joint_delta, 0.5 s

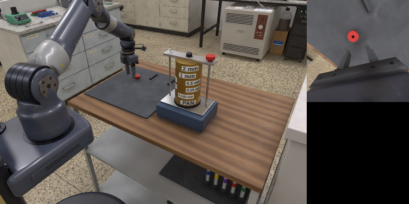R joints -14 69 52 0 60 -148, 643 150 51, -1 0 -100, -32 -95 0, 48. Torso joints 536. Base. Camera -217 -654 628, 66 51 -55, 58 -81 -4

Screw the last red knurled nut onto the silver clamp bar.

R518559391499550483500 B500500500
